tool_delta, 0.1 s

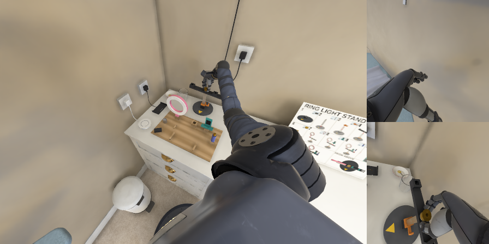R 164 506 748, -1 100 0, -30 0 95, 32, tips 15 24 125, 24 70 125, 6 70 125, -10 40 62, -22 41 55. L -625 276 -131, -35 61 70, 89 0 45, 96, tips 15 12 123, 21 -106 124, 4 -106 125, -13 -107 122, -28 -104 102. Base. Head -42 49. Camera 705, 0 76 65, 100 0 0

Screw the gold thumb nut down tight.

R500501500499501453498t500502500i500498500m500498500r500500503l501498503 L500500500t500500500 B500500500
